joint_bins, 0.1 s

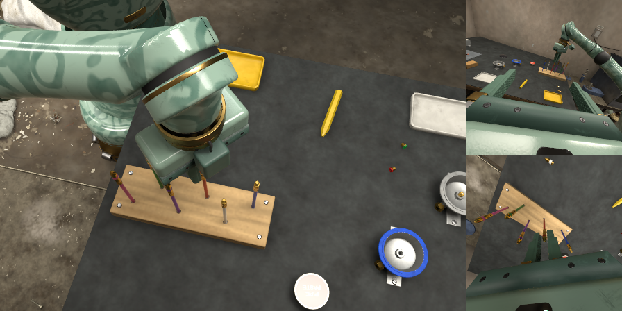R joints 133 16 -91 53 151 -132 89, 681 -151 140, 1 1 -100, 4 100 1, 14. L joints -47 72 100 141 141 -36 173, 455 259 241, 67 -74 -10, -74 -67 6, 110. Torso joints 104. Camera 861 -238 627, -32 24 -92, 60 80 0

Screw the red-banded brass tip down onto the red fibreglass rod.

123 128 140 129 126 117 90 32 128 128 128 128 128 128 128 255 128
